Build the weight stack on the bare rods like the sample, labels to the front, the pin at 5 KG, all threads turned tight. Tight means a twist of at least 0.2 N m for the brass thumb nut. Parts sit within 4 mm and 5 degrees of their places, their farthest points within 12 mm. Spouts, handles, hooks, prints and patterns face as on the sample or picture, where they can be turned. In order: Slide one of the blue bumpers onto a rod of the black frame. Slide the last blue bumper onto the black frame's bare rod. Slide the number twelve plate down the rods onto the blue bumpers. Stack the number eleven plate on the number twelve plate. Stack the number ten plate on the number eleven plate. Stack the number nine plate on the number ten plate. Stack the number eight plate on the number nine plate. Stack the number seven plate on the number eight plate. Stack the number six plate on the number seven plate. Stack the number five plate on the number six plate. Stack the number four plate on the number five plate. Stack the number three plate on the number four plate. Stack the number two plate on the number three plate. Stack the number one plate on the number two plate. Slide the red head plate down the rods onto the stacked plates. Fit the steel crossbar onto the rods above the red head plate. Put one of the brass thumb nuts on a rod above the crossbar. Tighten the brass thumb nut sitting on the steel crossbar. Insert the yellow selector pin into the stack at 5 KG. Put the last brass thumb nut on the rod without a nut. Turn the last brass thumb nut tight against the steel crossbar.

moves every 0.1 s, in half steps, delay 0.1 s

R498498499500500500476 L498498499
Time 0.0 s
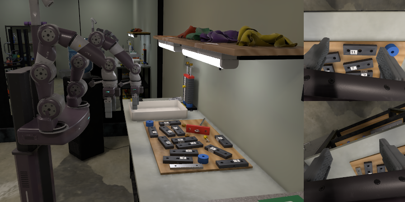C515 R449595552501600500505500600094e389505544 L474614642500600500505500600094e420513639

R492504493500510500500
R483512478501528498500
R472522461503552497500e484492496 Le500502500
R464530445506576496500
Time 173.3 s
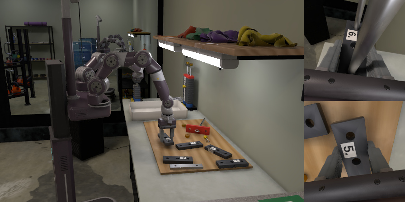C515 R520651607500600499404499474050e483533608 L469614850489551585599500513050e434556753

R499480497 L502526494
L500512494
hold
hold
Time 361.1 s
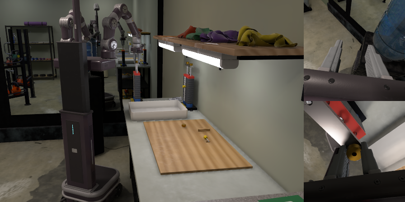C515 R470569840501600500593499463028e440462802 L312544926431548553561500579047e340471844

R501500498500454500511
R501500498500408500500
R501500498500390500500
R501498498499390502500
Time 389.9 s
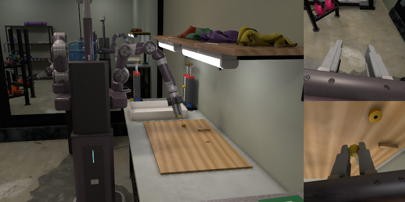C515 R541637675527590465579500561020e489525695 L281589771413548512514500599047e345516714

R416484604501470503500
R417484605501470503500
R417484605501470503500
R417484605501470503500
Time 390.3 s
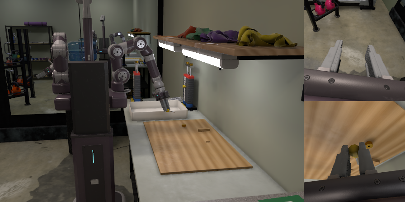C515 R523633698534590472564500577020e472520703 L281589771413548512514500599047e345516714

R417486605501470503500
R417486605502470501500
R416486604501470503500
R417484607501470503500
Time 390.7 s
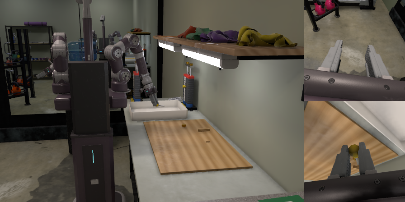C515 R505630721540590480546500589020e461516710 L281589771413548512514500599047e345516714

R417486607501470503500
R416486604501470503500
R417486600500472504500
R423488592500474504500
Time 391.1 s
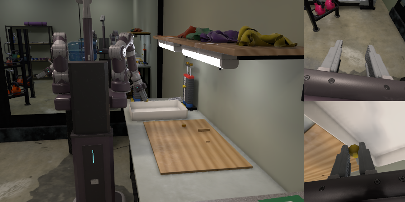C515 R486627742542590489525500597020e453515718 L281589771413548512514500599047e345516714

R440492571501482503500
R459494548501488503500
R479494526501492503500
hold
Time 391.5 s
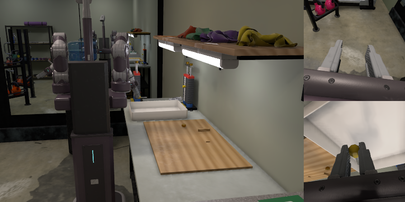C515 R474626756542590493513501599020e448515723 L281590771413548512514500599047e345516714

R500498500502500501500
hold
hold
hold
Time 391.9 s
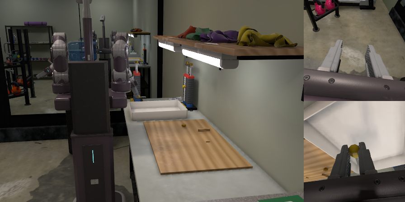C515 R474626756542591494513500599020e448515723 L281589771413548512514500599047e345516714

hold
hold
R503500497
hold
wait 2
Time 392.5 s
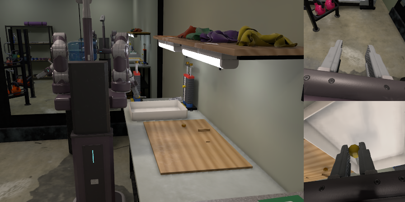C515 R474626756542591494513500599020e449516723 L281589771413548512514500599047e345516714

R501494498 L501494498
R501482498e500484500 L501484498e500484500
R499468497e499468502 L501468498e500468500
R499454497e498458499 L500454496e501456498
R501446498e498452493 L500444496e502452494
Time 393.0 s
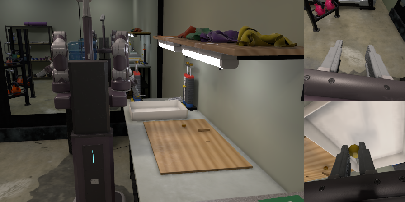C515 R474621756542591494513500599020e448510722 L281585771413548512514500599047e345510714

R501446496e500452494 L501446498e501452496
R501452496e500454500 L501452498e500456500
R501456498e499456502 L501456498e499456502
R501458498e499458502 L501456498e500456500
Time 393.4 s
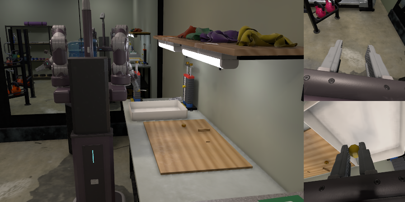C515 R474610756542591494513500599020e449499722 L281574771413548512514500599047e345500714

R499458497e499458502 L501458498e500458500
R499462497e499460504 L499462497e499460502
R501472498e501468509 L500472496e498466506
L501486496
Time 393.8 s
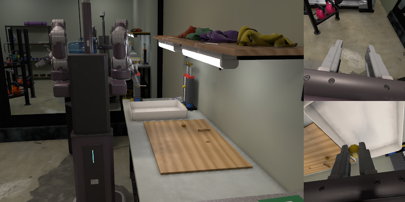C515 R474602756542591494513500599020e449491723 L281566771413548512514500599047e345492714

R501496498
hold
hold
hold
